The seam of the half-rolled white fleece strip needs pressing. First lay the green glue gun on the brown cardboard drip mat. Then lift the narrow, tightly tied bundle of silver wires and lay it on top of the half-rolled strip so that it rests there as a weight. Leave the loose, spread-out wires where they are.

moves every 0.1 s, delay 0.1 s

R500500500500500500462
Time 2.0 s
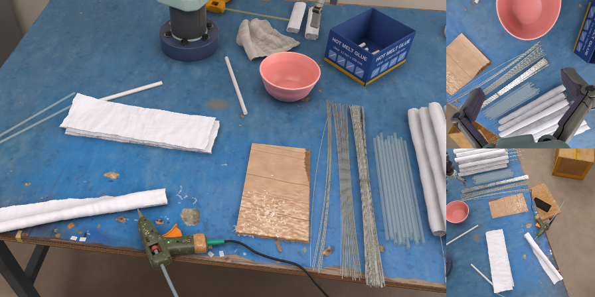C548 R558627464500600500551500586092e511559509

R495502496
R488504490499501499500
R475509480498503499500
R463513470496504498500
R453517462494506498500
R446519457493507497500
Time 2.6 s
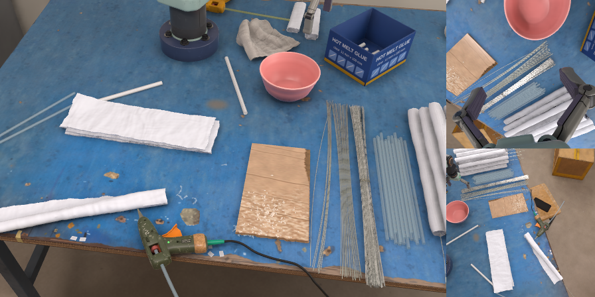C548 R553629460501600499553501585084e509559509

R443521454492508497500
R441521453492509496500
R440521452491509496500
R440521452491509496500
R440521452490510496500
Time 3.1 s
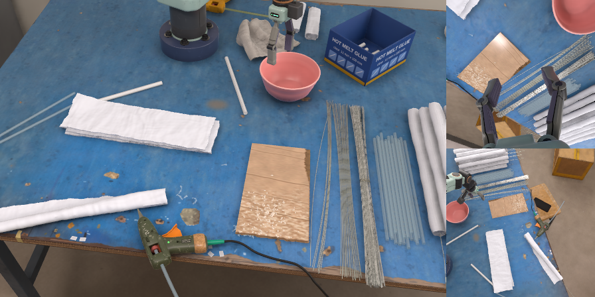C548 R532636443505599489561506579054e504558505

R441521453490510495500
R440521453490511495500
R440522453490511495500
R441522452490511495500
R442523452490511495500
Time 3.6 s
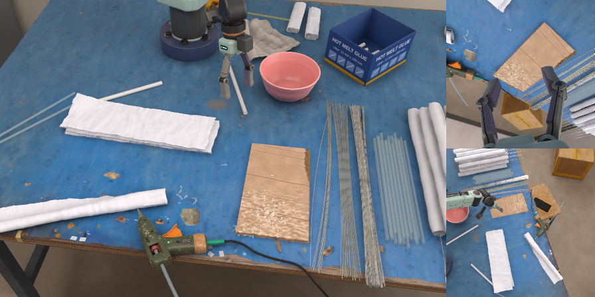C548 R508645424509596475573511568054e498563493

R442524451490510495500
R443525451490510496500
R444527451490510496500
R446528451490510496500
R448531450491509496500
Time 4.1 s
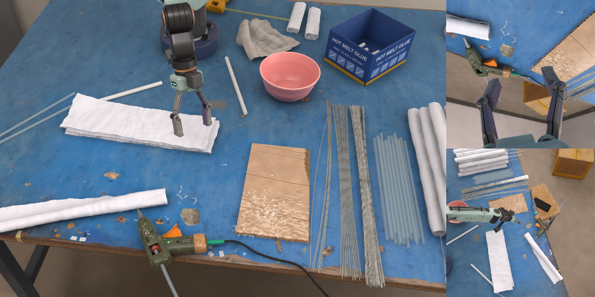C548 R487654405510592462581515556054e489574479

R450534450492508496500
R455537451493508496500
R462540453493507497500
R473539459494506497500
R484535468
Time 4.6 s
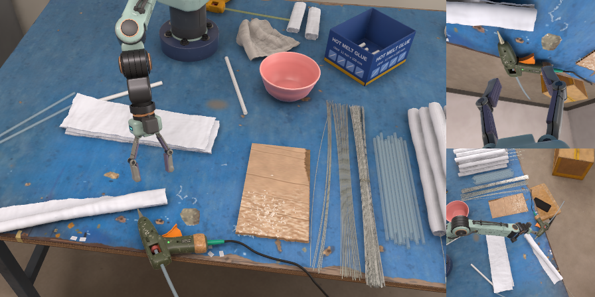C548 R469667387510587452588515546054e477593467

R493526479
hold
hold
hold
hold
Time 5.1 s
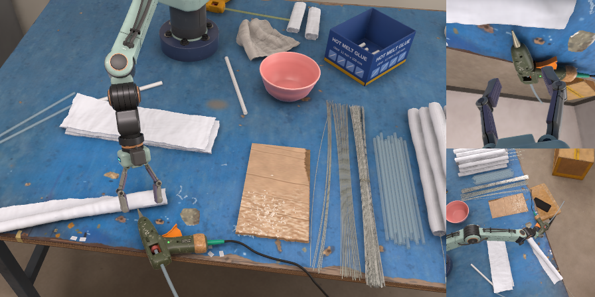C548 R466675381510586449589515543054e474602464

hold
R502509494
R503518489
R504527484
R504531483
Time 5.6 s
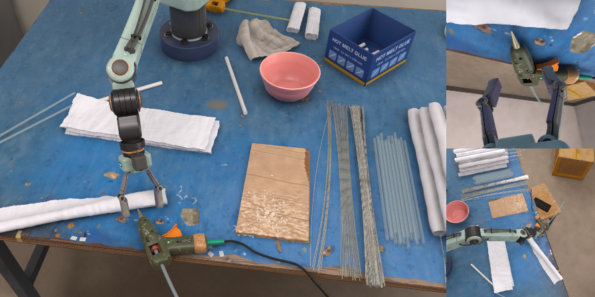C548 R467679378510586449589515543054e473607463

R504529484
R502524487
R502515491
R501508495
hold
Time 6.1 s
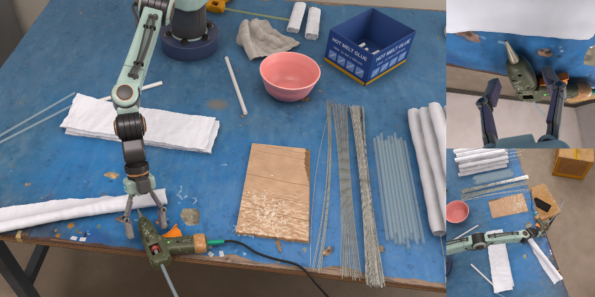C548 R468688373510586449589515543054e471622462

hold
hold
hold
R500500500500500500460
R500500500500500500460
R500500500500500500460
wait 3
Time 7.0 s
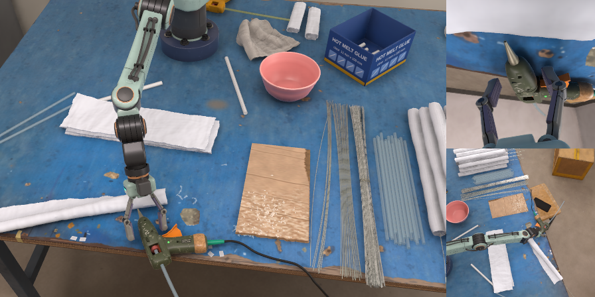C548 R468688373510586449589516543050e471623462

R500500500500500500460
R500500500500500500465
hold
hold
R501491501
R503481502500501500500
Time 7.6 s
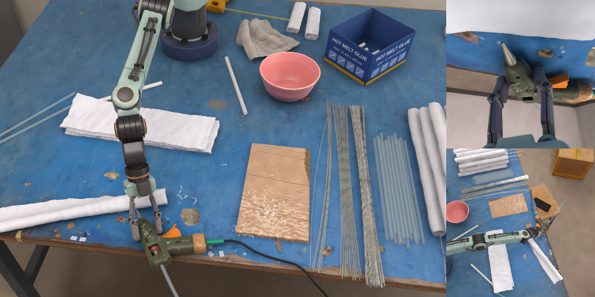C548 R468688373510586449589516543032e471623462

R511467507500505500500
R521459512499511500500
R532461520500518500500
R540469525500523500500
R543479528500525500500
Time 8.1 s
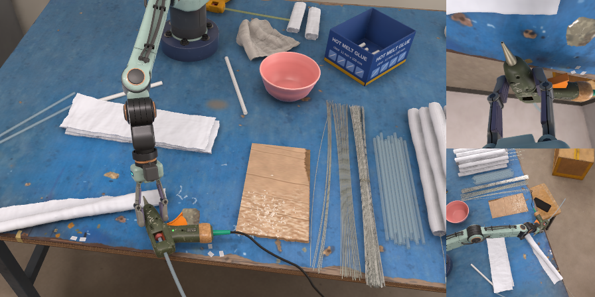C548 R474676377504586448593516533032e482602463

R544488529500526500500
R543493528500527500500
R542497527500527499500
R541498526499527499500
R540500525499527500500
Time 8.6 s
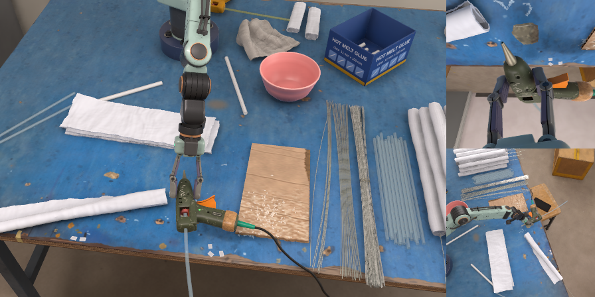C548 R490672387486586451599516500032e499592469

R539499525499527500500
R539500524500527500500
R539500525500527500500
R540500525500527500500
R541500525499527500500
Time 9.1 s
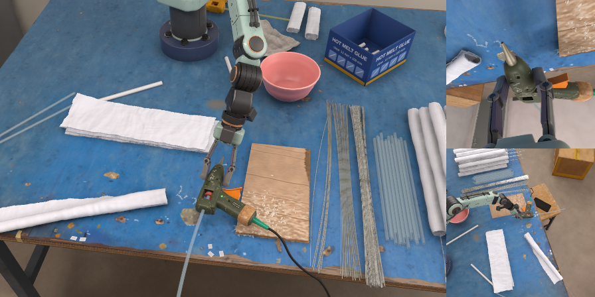C548 R505672396470586458593516466032e511594473

R542501526499527500500
R543503527499527500500
R545506528500527500500
R546511529500526500500
R545517528500524500500
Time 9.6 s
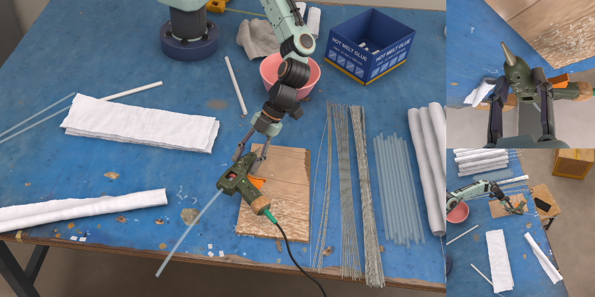C548 R520673406457585471575516436032e523604477

R537522523500519500500
R527523517499513499500
R515518510
hold
hold
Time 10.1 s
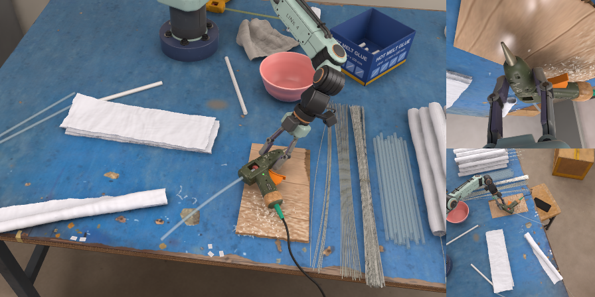C548 R532681413452586480560515422032e529617479

R501501500
R500500499500500501500
hold
hold
hold
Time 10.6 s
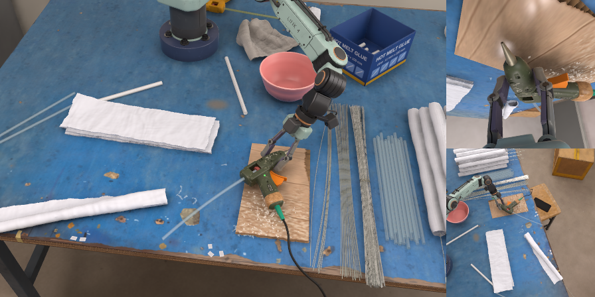C548 R532681413452586481560516421032e529618478

hold
R501506500
R501512500
R500516500
R500515500
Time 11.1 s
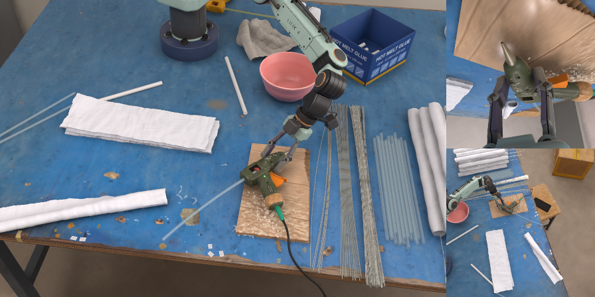C548 R532683413452585481560516421032e529621478

hold
hold
hold
hold
R500501500500500500515
hold
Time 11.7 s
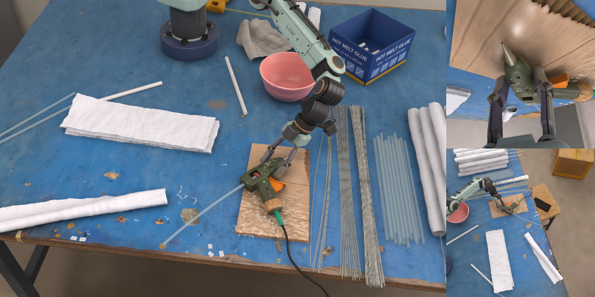C548 R532686413452585480560516421032e528622478

hold
hold
hold
hold
R505492502
R510483504
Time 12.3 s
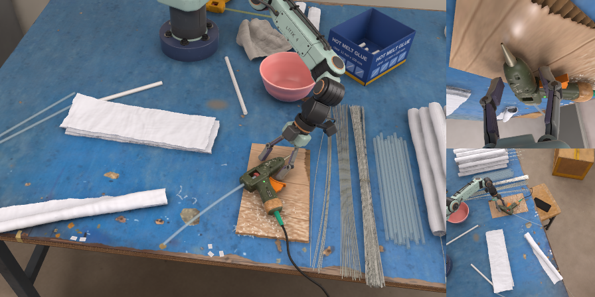C548 R532687413452585480560516421047e529623478

R521472507499497499500
R529466508497493498500
R538469509495487496500
R542476508494483495500
R544485506493479495500
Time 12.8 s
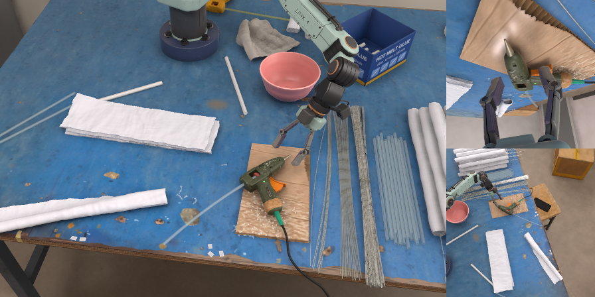C548 R541677415455586475566512426047e532616481

R544491505492478494500
R542496504492477494500
R542499504492477494500
R541500503491477494500
R541501503491477494500
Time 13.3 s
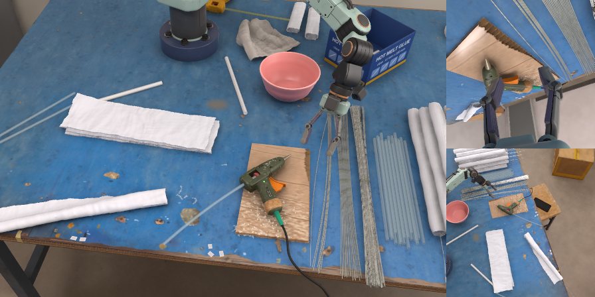C548 R558674417473585454586499449047e535605488

R542502503491477493500
R543503503492477493500
R544506500492478494500
R542509498493479495500
R535512494494483496500
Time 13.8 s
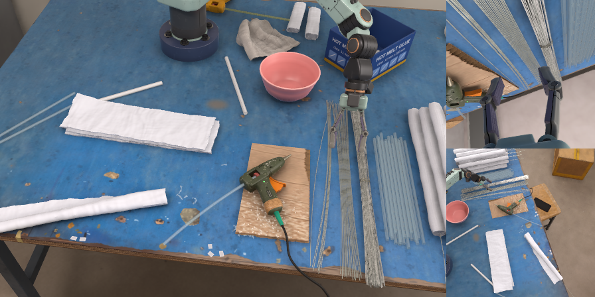C548 R574676418495580440596488476047e537604490

R524514491496488497500
R514511492
hold
hold
hold
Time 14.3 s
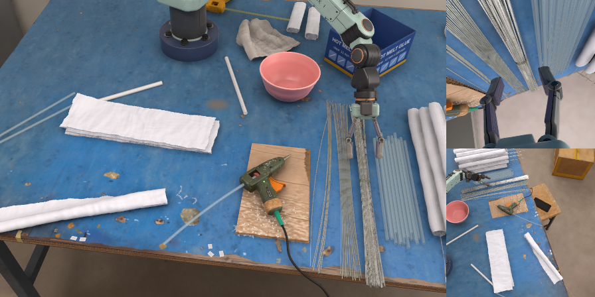C548 R581679415504578437598485487047e538609490

hold
hold
R500506495500499500484
R501512491
R501519485
R501521483
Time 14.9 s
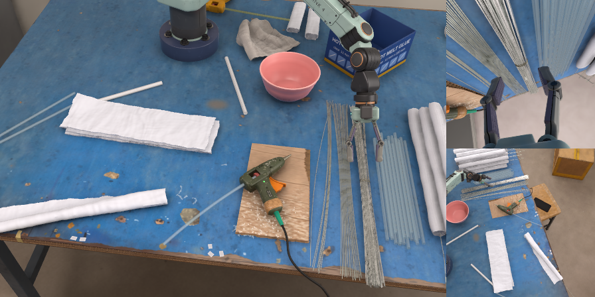C548 R581682413504578438598485488035e538613488

R501520484
R501516487
R501513489
R501510492
R501507495
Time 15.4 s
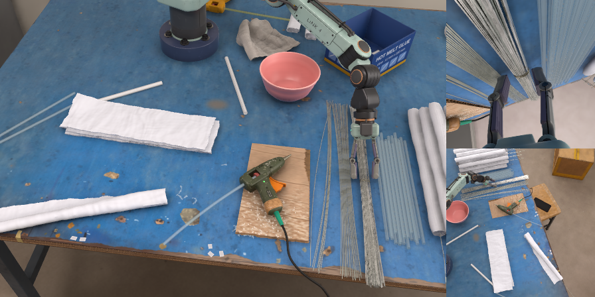C548 R581688408504578438598485488031e536627486

R501504497
hold
hold
hold
hold
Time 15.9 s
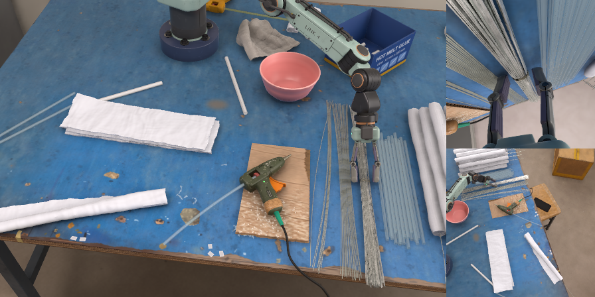C548 R581689407504578437598485488031e536630486

R499502500500500499469
hold
hold
hold
hold
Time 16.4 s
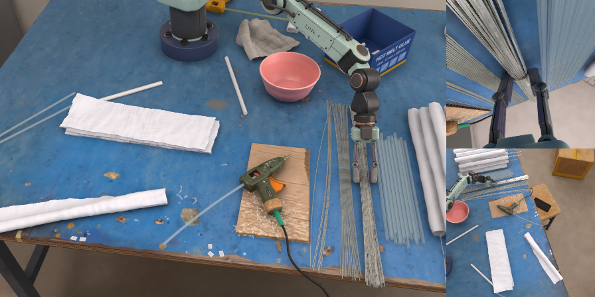C548 R581688407505578437598484488022e536629486

hold
R500499500
R499495500
R499487500
R498478500
R495465499500502501500
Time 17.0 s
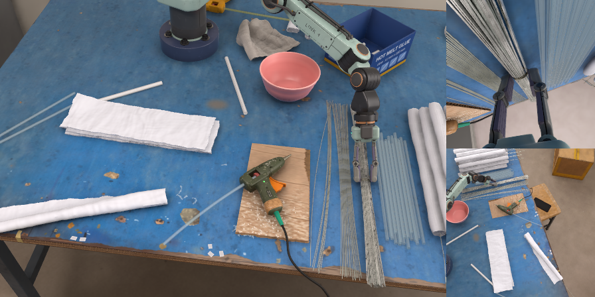C548 R581687407505578438598484488020e536626486

R489454498499504500500
R473454496500507500500
R458459494500509500500
R461473495500508500500
R474485497
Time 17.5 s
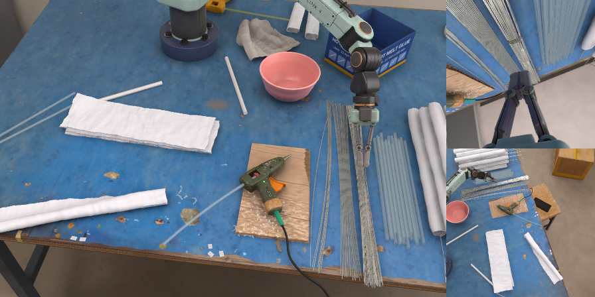C548 R573672406501578437597484481000e533605485

hold
hold
hold
hold
R508506502501498500531
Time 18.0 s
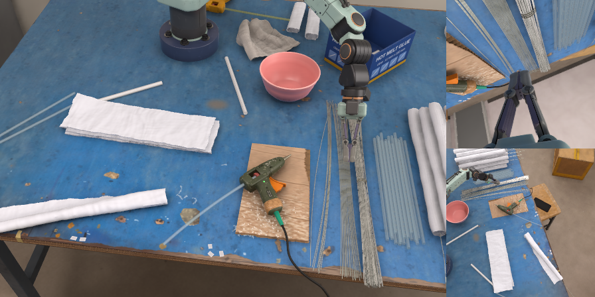C548 R569670405499578437596484478000e532603485

R516512504501496500500
R526524506502493501500
R531533507503491501500
R527537505503492501500
R520536504503493501500
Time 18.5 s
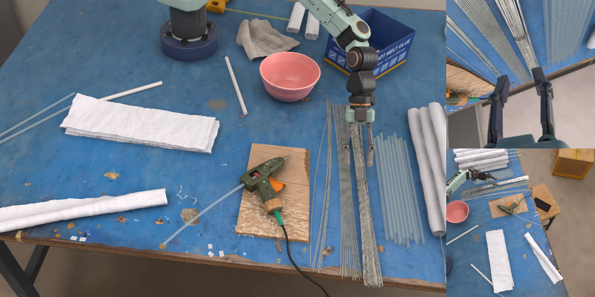C548 R577678407502579439598485485031e535614485

R512530502
R507523501
R504518500
R503514500
R501510500
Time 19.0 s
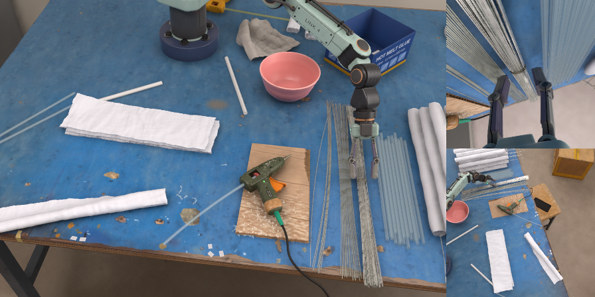C548 R580687408504580441598486488031e536626485

hold
hold
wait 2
R500500500500500500487
hold
hold
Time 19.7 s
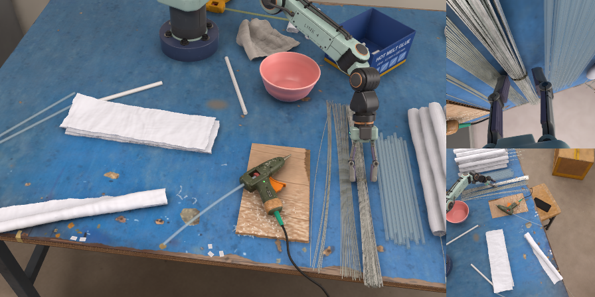C548 R580688408504580441598486488030e535628485

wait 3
R500500500500500500495
hold
hold
R502500507
R504500515
R506500525
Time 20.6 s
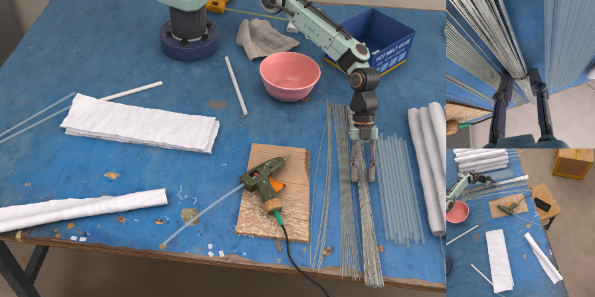C548 R580688408504580441598486488022e535628485

R507501532
R507501533
R506502530
R504502521
R502502513
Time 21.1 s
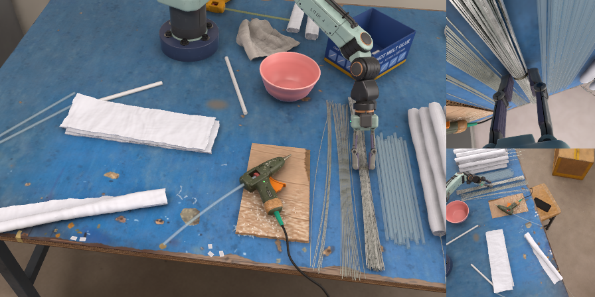C548 R583688418504580440598486488021e539615490

hold
hold
hold
hold
R500502501500500501510
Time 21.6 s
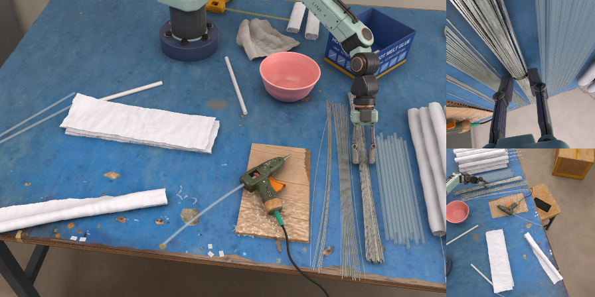C548 R583688420505580440598486488021e539614490

hold
hold
R500500499500500500500
hold
R500501498501500503500
R500502497501500507500
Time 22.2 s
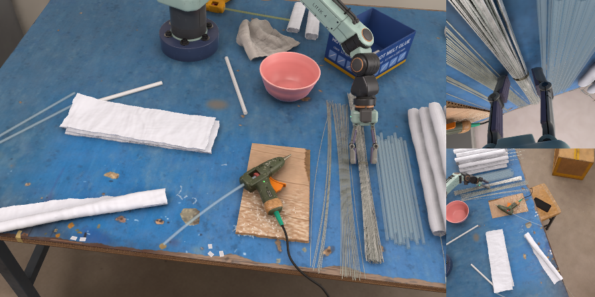C548 R583688420504580440598486488031e539615490

R500503496501500510500
R501503498501500511500
R501503499
R501503500
hold
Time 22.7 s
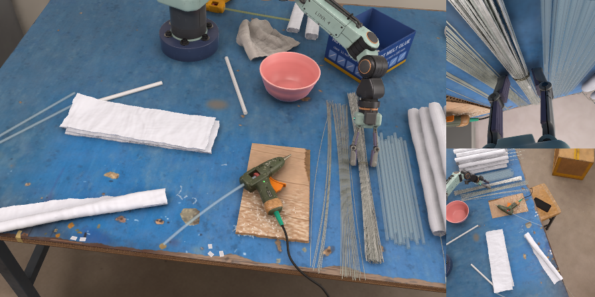C548 R583689419495581441599497488031e541626492

hold
R500502500
hold
hold
R500502500500500500469
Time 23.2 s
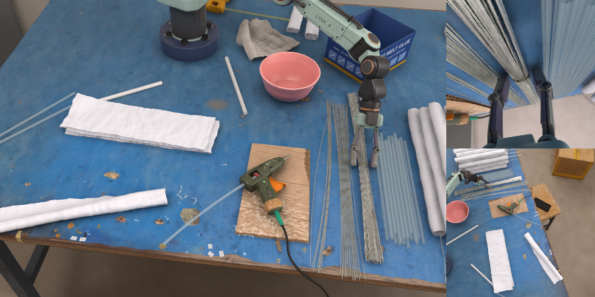C548 R583689419494581441599498488031e541627492

hold
hold
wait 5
R500499500
R500496500
R500490500
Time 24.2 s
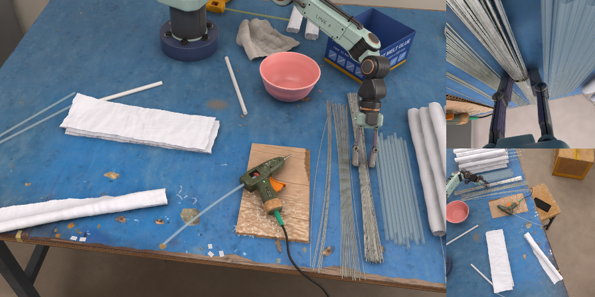C548 R583689419494581441599499488023e541627492

R500484500
R500479499
R500479500
R500483500
hold
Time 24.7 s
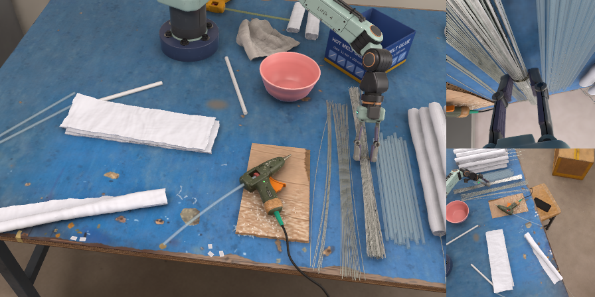C548 R583684419494581442599498488023e541622492

hold
hold
hold
hold
R500490500
R498481500
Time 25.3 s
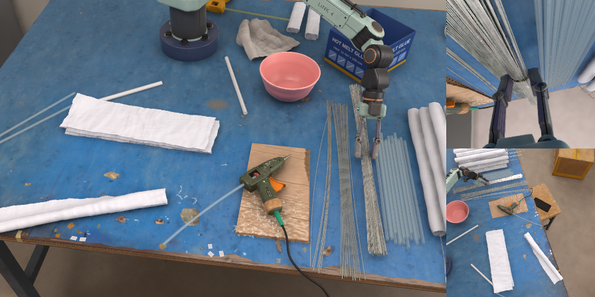C548 R583682419494581441599498488023e541619492

R492469498500502500500
R483462496500505500500
R466462492500508499500
R451466489499511499500
R437476486499514499500
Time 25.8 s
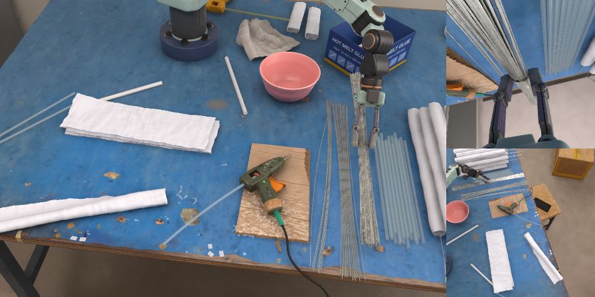C548 R576670417491581442598498482023e538605491

R428484485499516499500
R423492484499517499500
R422496484499518499500
R422498483499519499500
R422498483499520499500
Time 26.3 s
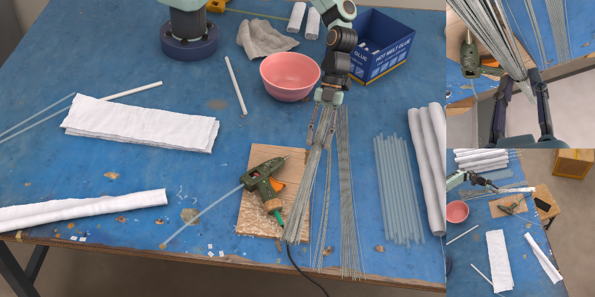C548 R548667411480580444592496462023e527591486

R422499483499521499500
R421499483498521499500
R421499483498522499500
R421498483498522499500
R422499483499522499500
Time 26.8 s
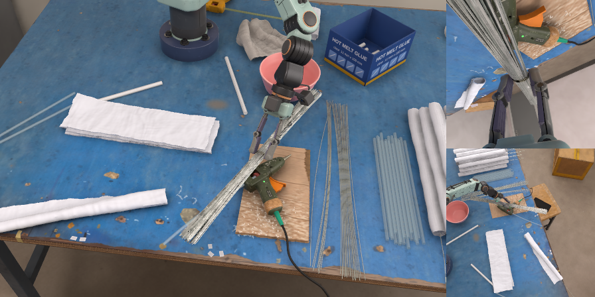C548 R519667405467580450578494438023e516587479

R422499483499522499500
R422499483498522499500
R422499483498522499500
R421498483498521499500
R422499484498521499500
